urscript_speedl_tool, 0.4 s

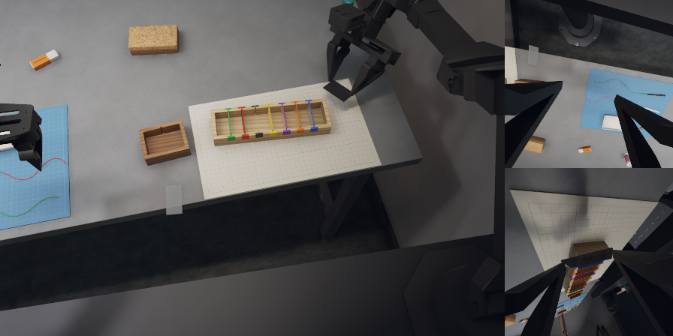R 181 700 525, -38 76 -53, 59 -24 -77, 59. L -346 557 270, 4 100 -4, -99 3 -13, 66. Camera 767, 0 90 43, 100 0 0

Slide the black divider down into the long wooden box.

speedl(in_tool([-0.091, -0.015, 0.019, 0.25, -0.24, 1.67]), a=5) # right
rq_move(42) # right
speedl(in_tool([0.000, 0.000, 0.000, 0.00, 0.00, 0.00]), a=5) # left
rq_move(0) # left
